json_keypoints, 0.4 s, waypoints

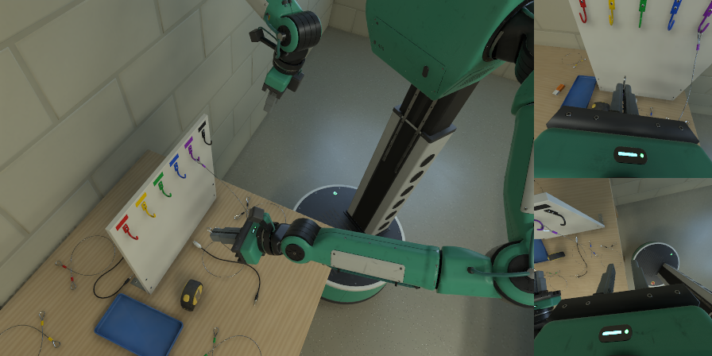R 440 -106 1186, 13 -17 -98, -82 -57 -1, 30. L 696 91 1047, 61 -67 -43, -78 -61 -14, 3. Base. Camera 827 451 1778, -35 -49 -80, -86 51 6
{"right": {"points": [424.8, -85.8, 1303.6, 460.8, -91.7, 1186.5, 419.4, -120.2, 1186.0]}, "left": {"points": [623.4, 170.9, 1099.4, 687.3, 83.9, 1045.7, 705.2, 98.1, 1049.0]}, "base": [0.0, 0.0, 0.000]}

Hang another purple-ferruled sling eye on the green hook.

{"right": {"points": [424.0, -86.0, 1303.3, 460.6, -92.5, 1186.5, 419.1, -120.9, 1185.9]}, "left": {"points": [629.4, 159.9, 1115.9, 706.3, 70.7, 1090.2, 719.4, 81.1, 1101.2]}, "base": [0.0, 0.1, 0.000]}
